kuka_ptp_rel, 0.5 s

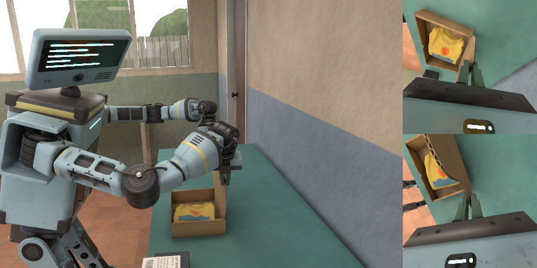R joints 87 26 -53 72 78 -95 -44, 596 -157 234, 5 34 -94, 99 -12 0, 8. L joints 95 31 -69 73 -90 87 -43, 593 164 233, 5 -34 -94, 99 14 0, 8. Torso joints 482. Base. Camera 433 -1147 693, 8 96 -27, 99 -9 -3

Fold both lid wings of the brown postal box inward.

R: PTP_REL {A1 -2.57, A2 2.34, A3 0.99, A4 8.49, A5 -4.86, A6 2.02, A7 21.35}
R: GRIP(9.2)
L: PTP_REL {A1 -0.76, A2 3.00, A3 -0.53, A4 8.30, A5 -4.90, A6 -3.50, A7 21.73}
L: GRIP(8.8)
